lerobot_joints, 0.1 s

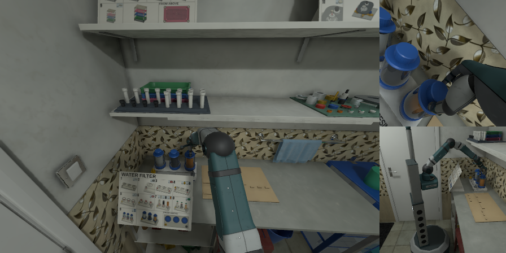R joints 5 40 87 16 0, 727 -47 201, 0 0 -100, 100 -10 0, 32, tips 17 15 124, 13 78 126, 6 45 69. Torso joints 731. Base. Camera 27 149 847, 83 -23 -50, -27 -96 0
{"j1.pos": 5.4, "j2.pos": 40.1, "j3.pos": 86.6, "j4.pos": 16.2, "j5.pos": 0.1, "grip.pos": 33, "thumb_x.pos": 16.7, "thumb_y.pos": 14.9, "thumb_z.pos": 124.5, "index_x.pos": 13.4, "index_y.pos": 78.4, "index_z.pos": 125.8, "middle_x.pos": 6.3, "middle_y.pos": 45.1, "middle_z.pos": 68.7, "t1.pos": 730.8, "forward.pos": 0.0, "left.pos": 0.0, "turn_left.pos": 0.0}

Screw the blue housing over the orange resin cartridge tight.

{"j1.pos": 5.5, "j2.pos": 40.1, "j3.pos": 86.5, "j4.pos": 16.3, "j5.pos": 0.1, "grip.pos": 36, "thumb_x.pos": 7.5, "thumb_y.pos": 13.3, "thumb_z.pos": 124.5, "index_x.pos": 21.9, "index_y.pos": 78.9, "index_z.pos": 125.8, "middle_x.pos": 6.3, "middle_y.pos": 45.1, "middle_z.pos": 68.1, "t1.pos": 730.8, "forward.pos": 0.0, "left.pos": 0.0, "turn_left.pos": 0.0}
